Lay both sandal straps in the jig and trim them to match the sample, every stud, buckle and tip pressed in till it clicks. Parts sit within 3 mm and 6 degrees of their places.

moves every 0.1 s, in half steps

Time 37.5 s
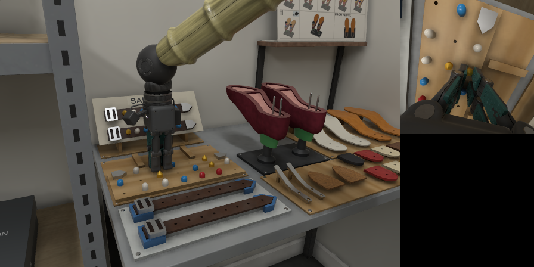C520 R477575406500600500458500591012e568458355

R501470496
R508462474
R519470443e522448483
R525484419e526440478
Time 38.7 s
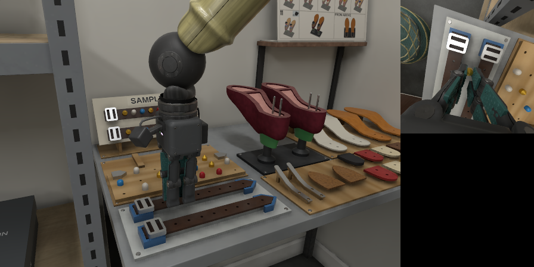C520 R492569358500600500458500591012e576427338

R513512454e494488486
R507516476e494498494
R503512491e496504499
R500506497e499504501
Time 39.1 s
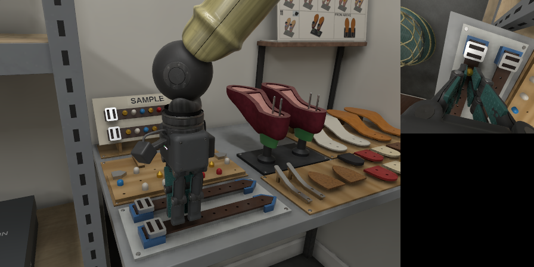C520 R494571352500600500458500591012e574426336

R500502500e499502501
Re499500501
hold
hold
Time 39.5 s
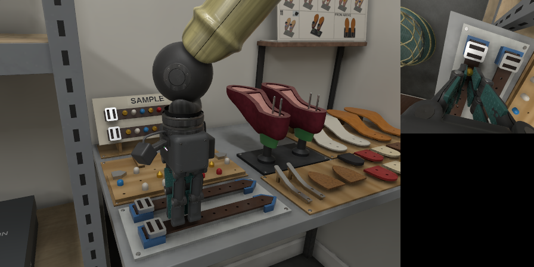C520 R494572352500600500458500591012e574426336

R500502500
R499506501
R499510501
R499512499
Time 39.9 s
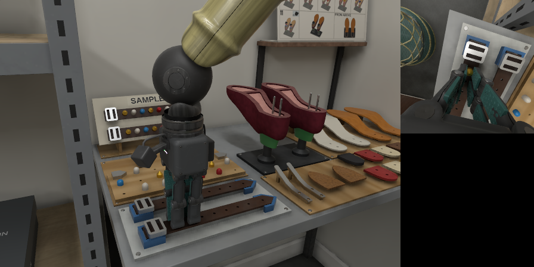C520 R493573352500600500458500591012e573426336

R500516500
R500524500
R500528500501500499500
hold
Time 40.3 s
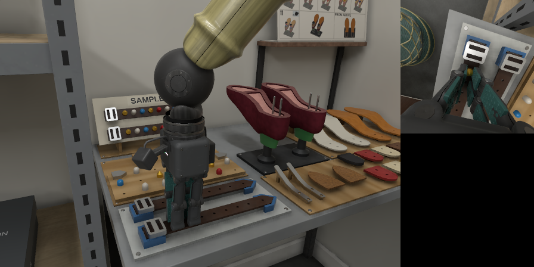C520 R493574352499600500458500591012e573427336

R500518500
R500508500e500504503
R500502500e501502501
hold
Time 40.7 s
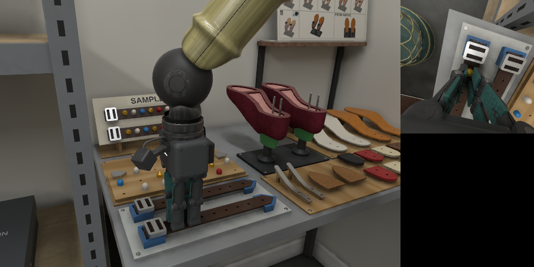C520 R493574352500600500458500591012e573427336

hold
R500502500500500500511
hold
hold
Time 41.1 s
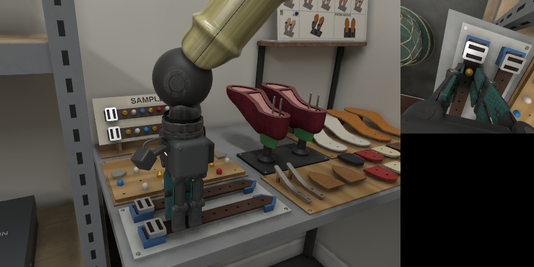C520 R493574352500600500458500591024e573427336

hold
hold
R499490501
R499472504
R486464523
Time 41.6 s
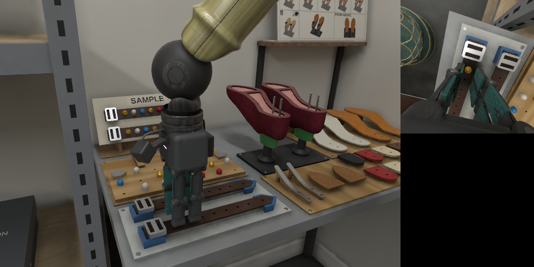C520 R493570353500600500458500591023e574425335

R468472550e506516520
R455486573e496538533
R448498586e485550536
R445500589e478556534
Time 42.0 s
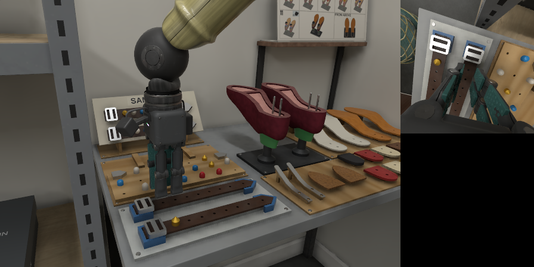C520 R483567369500600500458500591023e573432341

R446502587e474556530
R456516572e472554526
R471536547
R483540523
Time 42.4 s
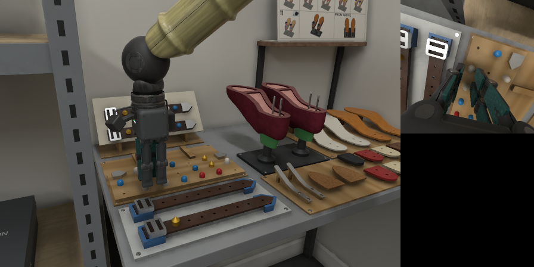C520 R475572383501600500458501591023e568444347

R493530507
R500518500
R501510499
hold
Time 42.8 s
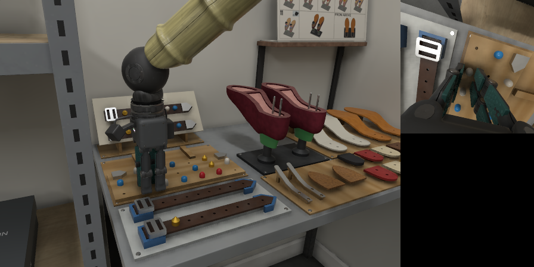C520 R475575383500600500458500591023e566447348

hold
hold
R500500500500500500477
hold
hold
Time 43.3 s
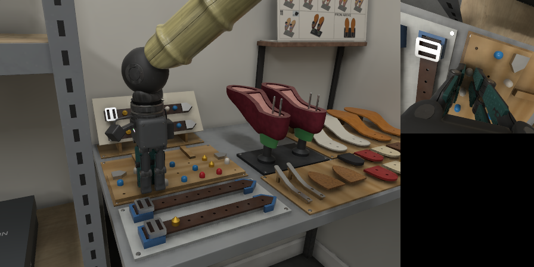C520 R474576383500600500458500591013e566447348

hold
R500496500
R501482499
R507468493
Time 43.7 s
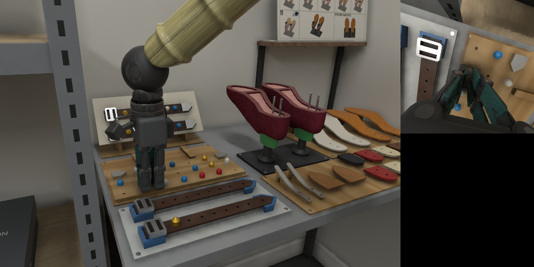C520 R475574383500600500458500591012e566446347

R522466474e525466491
R539474454e534456488
R550486442e534450482
R555494437e532452478
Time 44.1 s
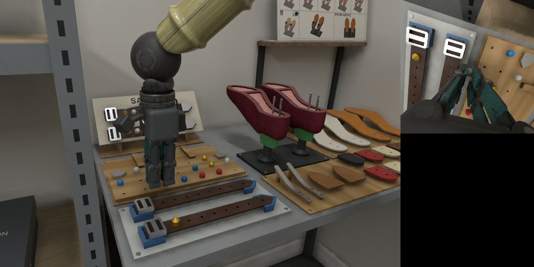C520 R482568374500600501458499591012e572436344

R557500432e528454477
R558502434e526456475
R553500440e522462477
R544504448e518472481
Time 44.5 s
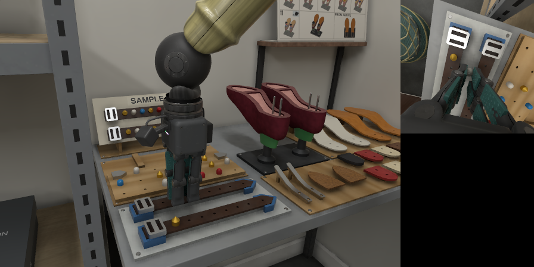C520 R494569360500600501458499591012e578427339

R530510463
R519514477
R508512491
R501508499
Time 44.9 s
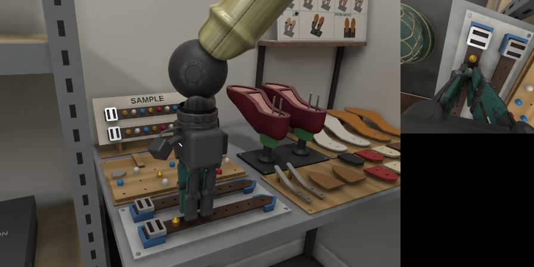C520 R499571355500600500458500591012e578424337

R500504500
hold
hold
R500504500
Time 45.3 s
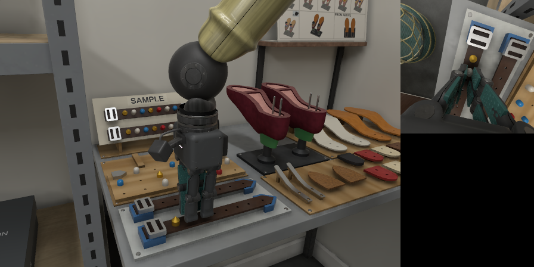C520 R499571355500600500458500591012e578425337

R500508500
R499510499
R499512499
R500518500
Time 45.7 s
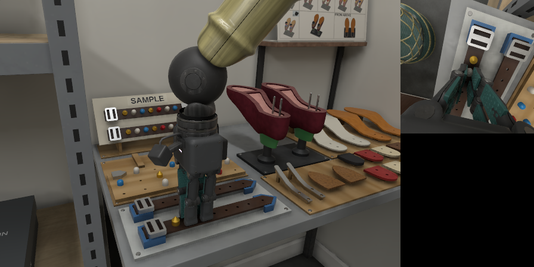C520 R499573354500600500458500591012e577425337

R500526500
R500528500
R500524500
R500514500e493508504
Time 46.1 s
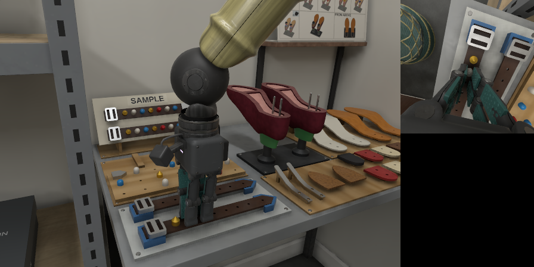C520 R499573355499600500458499591012e577426337

R500504500
R500502500
hold
hold
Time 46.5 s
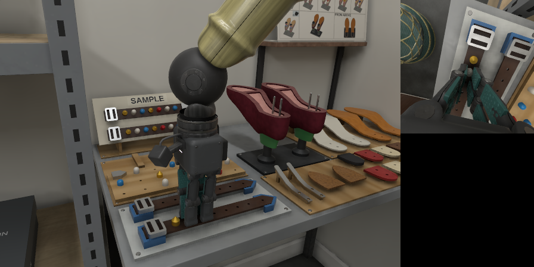C520 R499573355500600500458500591012e577426337

R500502500500500500510
R500502500500500500509
hold
hold
hold
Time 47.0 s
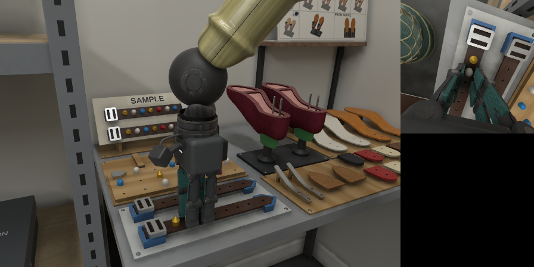C520 R499574355500600500458500591021e577426337

hold
R497492500
R494474503
R479466519
R453474540e495520517
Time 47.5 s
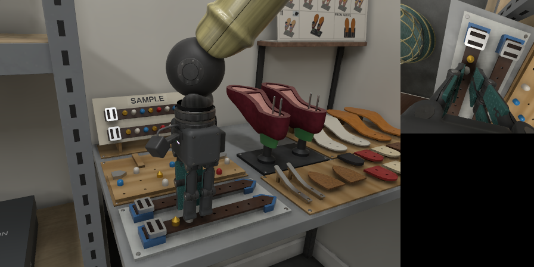C520 R497569356500600500458500591021e578424337

R430488558e476542527
R421498568e464552526
R419500569e455556523
R418500568e452560521
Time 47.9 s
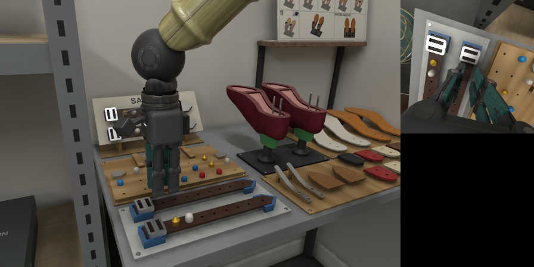C520 R481567370500600500458500591021e571435343

R416502569e449564518
R416504569e447568515
R429512559e449564512
R450528541e459558511
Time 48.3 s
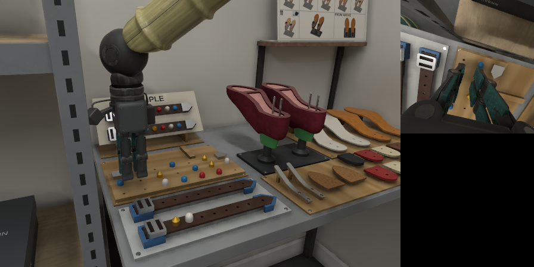C520 R464568384501600500458501591021e560450346

R471536522
R489530509
R499520501
R501510499
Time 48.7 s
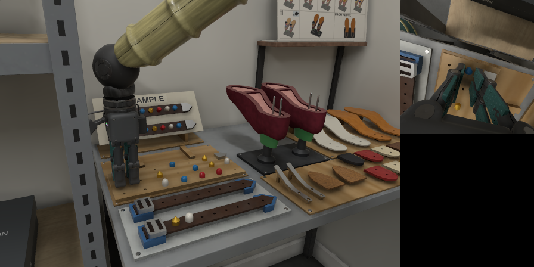C520 R460575387500600500458500591021e556456347

hold
R500502500
hold
hold
R500500500500500500479
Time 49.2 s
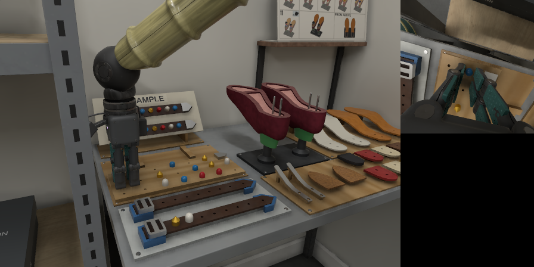C520 R460575387500600500458500591021e556456347

hold
hold
hold
R501490499
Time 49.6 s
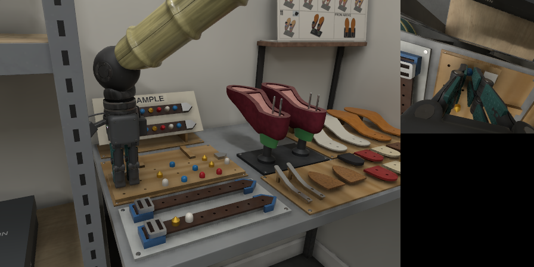C520 R460575387500600500458500591012e556457347

R503472497
R518462487
R543468469e538450495
R564482456e551442496
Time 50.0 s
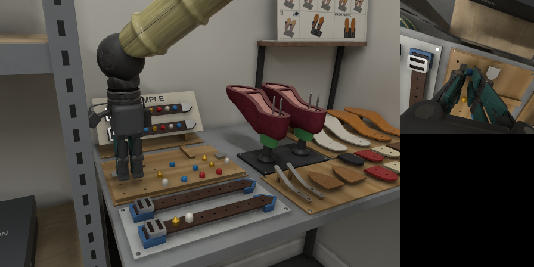C520 R465569384500600501458499591012e561449346

R578492450e554440493
R584498445e552442489
R582500443e551446488
R582500443e548448485
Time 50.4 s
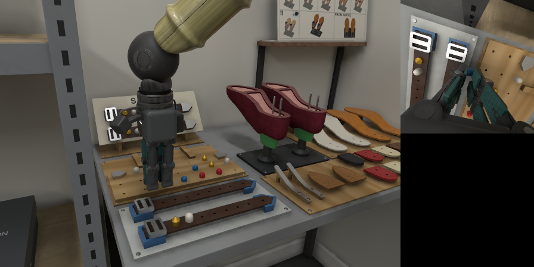C520 R482568372499600501458499591012e572436343

R584500445e548450482
R580500446e543456481
R571500452e538462484
R557506461
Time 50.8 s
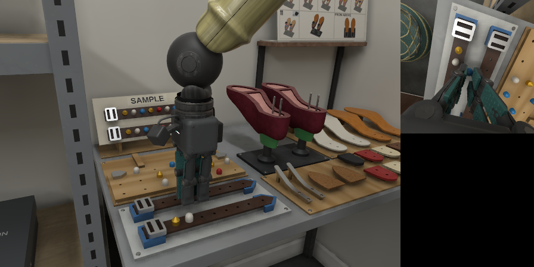C520 R499568361499600501458499591012e582425339

R539512474
R521514487
R508512494
R501508499
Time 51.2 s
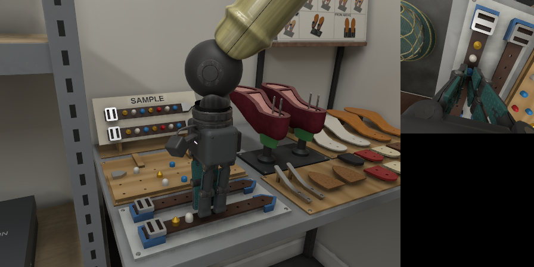C520 R505571357500600500458500591012e583423338

hold
hold
hold
R500504500
R500508500
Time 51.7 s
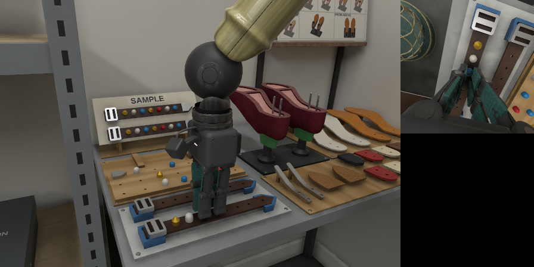C520 R505572357500600500458500591012e582424338

R500510500
R500512500
R499518499
R500524500e490516510
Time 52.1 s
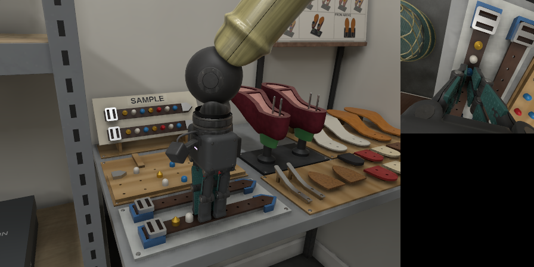C520 R505573357499600500458499591012e581424338

R500526500e490516510
R500524500e487512504
R500514500
R500504500
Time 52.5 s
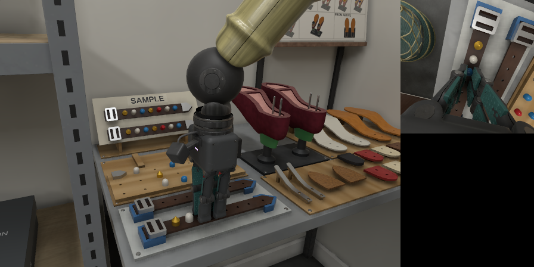C520 R505573357499600500458499591012e582425339

R500502500
hold
hold
R499502499500500500510
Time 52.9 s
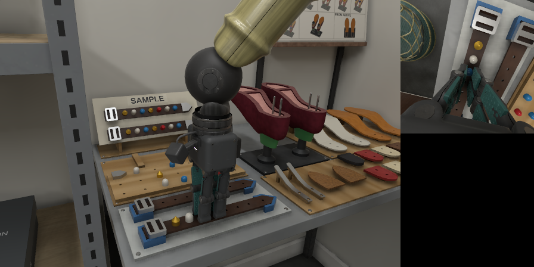C520 R505573357500600500458500591012e582425339

R499502499500500500509
hold
hold
R500492503
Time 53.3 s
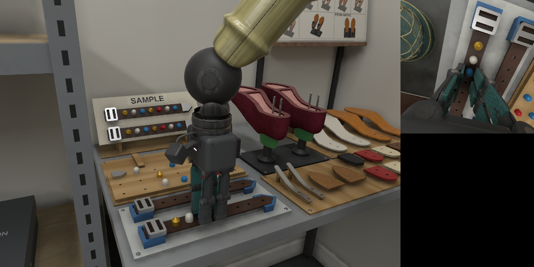C520 R505574357500600500458500591021e581425339

R502478507
R503470525
R507476554e534510522
R510490576e535526536
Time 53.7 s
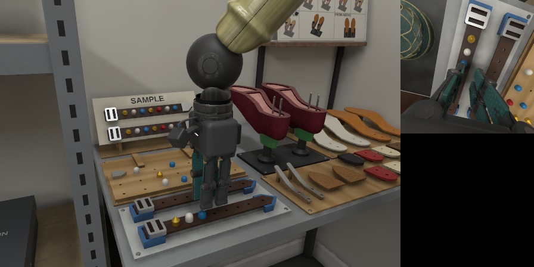C520 R505568363500600500458499591021e586424340

R510500590e530532540
R510500593e525534538
R512500592e522534535
R512500595e520536534
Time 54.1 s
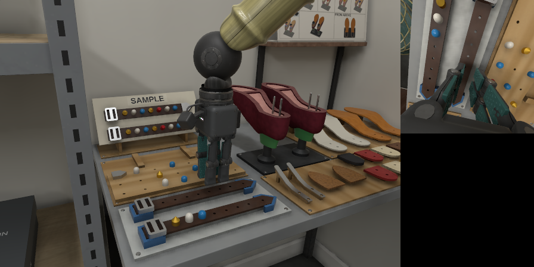C520 R508568383500600500458500591021e592432349

R510500593e516536532
R510500593e513538529
R510502590e510540530
R510512576
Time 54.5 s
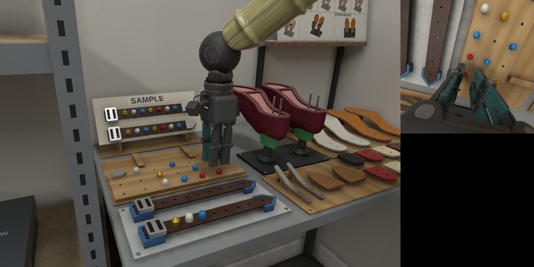C520 R510568403500600500458500591021e596441356

R505526555
R502532530
R499526510
R500516500
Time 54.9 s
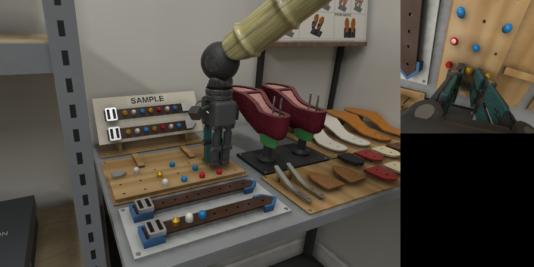C520 R511574411500600500458500591021e595447359

R500510497
hold
hold
hold
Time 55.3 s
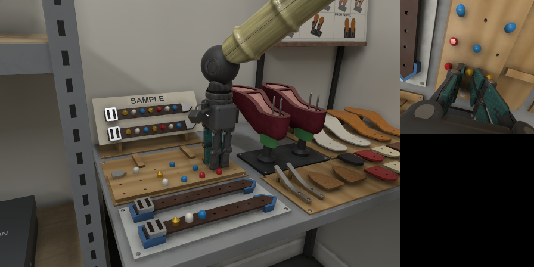C520 R511575411500600500458500591021e594447359

R500500500500500500479
R500500500
hold
hold
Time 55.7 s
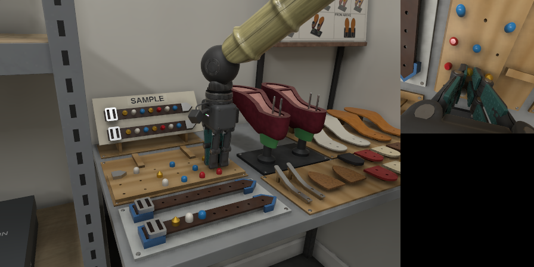C520 R511576411500600500458500591012e594447359

R500496500
R501484496
R501472487e513482493
R499472460e511472486
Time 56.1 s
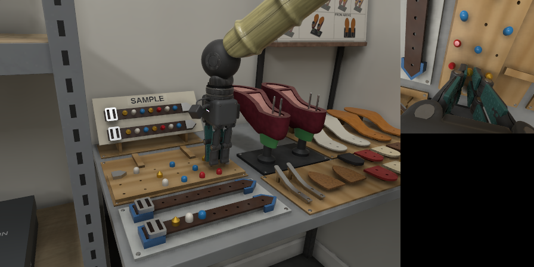C520 R511572409500600501458499591012e595445358

R499482435e505462477
R497492417e497458472
R497496411e492458470
R498500407e490462470
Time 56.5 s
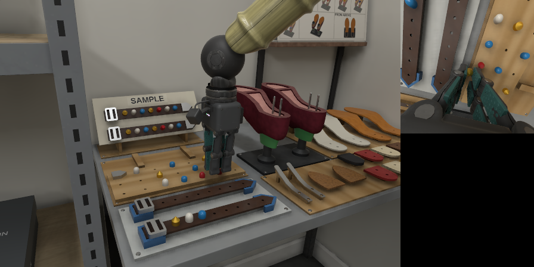C520 R511570391500600501458499591012e595436352

R500500408e488464469
R500500408e485464466
R498500410e482466466
R498500418e484470471
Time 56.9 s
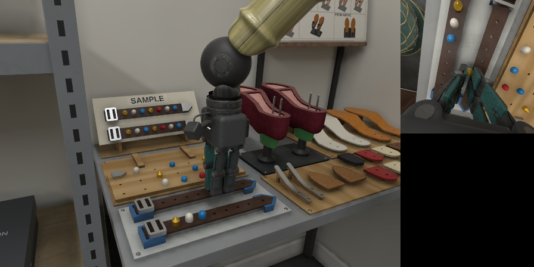C520 R511570371500600501458499591012e591427345

R499500429e484476473
R499504443e487484479
R499504460
R500506477
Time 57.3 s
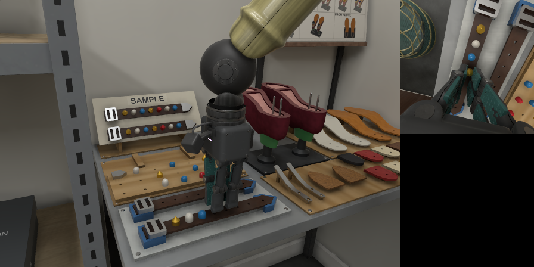C520 R510571360500600500458500591012e588423339

R498506493
R500504500
hold
R500500500
hold
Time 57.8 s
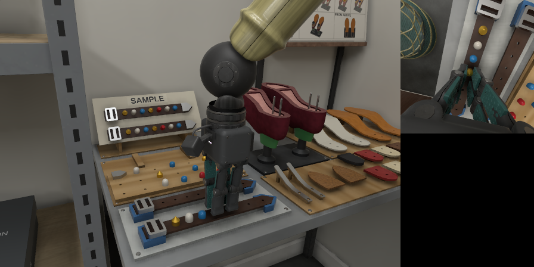C520 R510571360500600500458500591012e587423339

hold
R500504500
R500508500
R500510500
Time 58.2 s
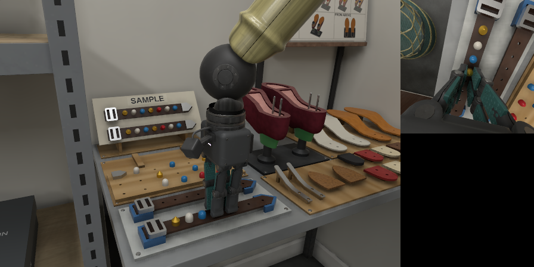C520 R510573360500600500458500591012e587424340

R500512500
R500518500
R500524500
R500526500
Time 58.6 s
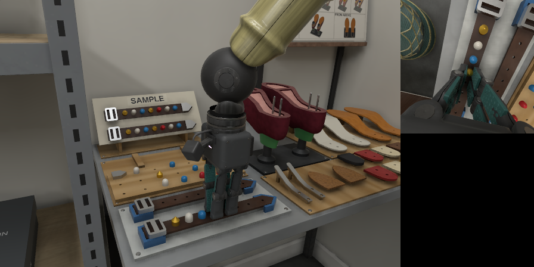C520 R510574360499600500458499591012e586424340

R500524500
R500514500
R500504500e499502501
R500502500
